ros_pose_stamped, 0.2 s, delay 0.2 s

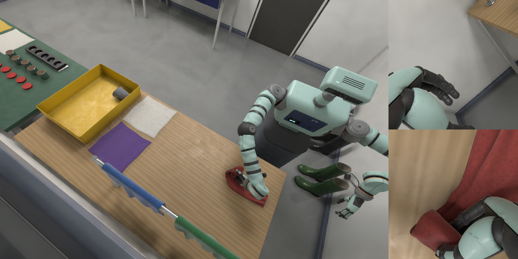R 517 -212 842, -58 -75 -31, 20 24 -95, 8, tips 13 26 105, 18 47 106, 3 47 105. L 493 270 972, 0 -1 -100, -100 0 0, 40, tips 13 -13 104, 18 -66 105, 3 -66 105. Base. Camera 968 -366 1832, -50 -17 -85, -46 88 10
right_pose: {position: {x: 0.5168, y: -0.2121, z: 0.8415}, orientation: {x: -0.264, y: -0.765, z: 0.556, w: 0.187}}
right_gripper: {position: 0.0083}
right_thumb: {thumb_x: 0.0127, thumb_y: 0.0256, thumb_z: 0.1049}
right_index: {index_x: 0.0176, index_y: 0.0465, index_z: 0.1057}
right_middle: {middle_x: 0.0030, middle_y: 0.0467, middle_z: 0.1051}
left_pose: {position: {x: 0.4925, y: 0.2699, z: 0.9721}, orientation: {x: 0.708, y: -0.706, z: 0.002, w: 0.003}}
left_gripper: {position: 0.0402}
left_thumb: {thumb_x: 0.0125, thumb_y: -0.0134, thumb_z: 0.1041}
left_index: {index_x: 0.0179, index_y: -0.0661, index_z: 0.1051}
left_middle: {middle_x: 0.0032, middle_y: -0.0662, middle_z: 0.1049}
base: {forward: 0.0000, left: 0.0000, turn_left: 0.000}

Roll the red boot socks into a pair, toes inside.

right_pose: {position: {x: 0.5231, y: -0.2076, z: 0.8350}, orientation: {x: -0.269, y: -0.790, z: 0.521, w: 0.179}}
right_gripper: {position: 0.0050}
right_thumb: {thumb_x: 0.0127, thumb_y: 0.0279, thumb_z: 0.1045}
right_index: {index_x: 0.0173, index_y: 0.0456, index_z: 0.1049}
right_middle: {middle_x: 0.0031, middle_y: 0.0463, middle_z: 0.1043}
left_pose: {position: {x: 0.4928, y: 0.2700, z: 0.9719}, orientation: {x: 0.708, y: -0.706, z: 0.002, w: 0.003}}
left_gripper: {position: 0.0404}
left_thumb: {thumb_x: 0.0129, thumb_y: -0.0126, thumb_z: 0.1039}
left_index: {index_x: 0.0179, index_y: -0.0660, index_z: 0.1051}
left_middle: {middle_x: 0.0032, middle_y: -0.0661, middle_z: 0.1048}
